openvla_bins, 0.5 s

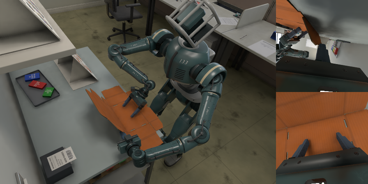R -59 114 1265, -63 75 20, -54 -61 58, 90. L -86 223 1079, -44 -36 82, -90 26 -36, 0. Base. Camera 983, 7 -72 -70

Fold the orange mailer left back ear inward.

128 128 128 128 128 128 209 158 147 134 129 126 127 1 128 128 128
